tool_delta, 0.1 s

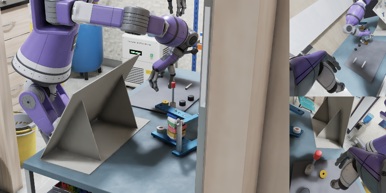R 72 718 1747, 0 100 0, -94 0 -33, 43, tips 15 18 124, 24 76 126, 6 76 126, -10 40 66. L 139 506 2127, 0 100 0, -59 0 81, 39, tips 15 -20 124, 24 -73 125, 7 -74 126, -10 -41 66. Base. Camera 798, 0 40 92, 100 0 0

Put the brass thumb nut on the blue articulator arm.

R505501508500500500501t500500500i500500500m500500500r500500500 L500500500500500500501i500499500m499499500r500500500 B500500500
